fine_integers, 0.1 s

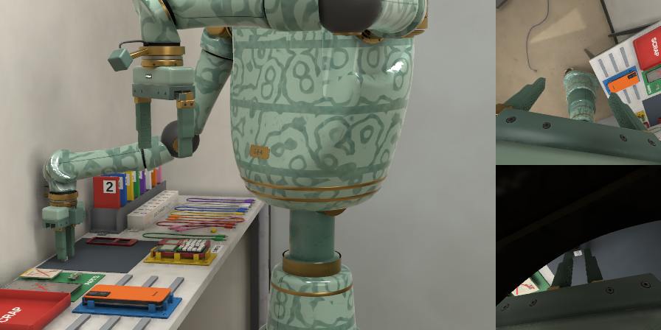R 341 -507 20, 0 0 -100, -86 -52 0, 21. L 442 134 360, 0 0 -100, 0 -100 0, 110. Base. Camera 1001 1070 503, -60 -78 -16, -79 61 0
34081,-50735,2003,-27340,15434,-42,2100,44163,13441,35967,-31413,-3,12,11000,0,0,0

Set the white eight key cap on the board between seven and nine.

33999,-50715,1925,-27341,15427,-53,900,44142,13456,35973,-31411,-10,-1,11000,-8,-7,-1
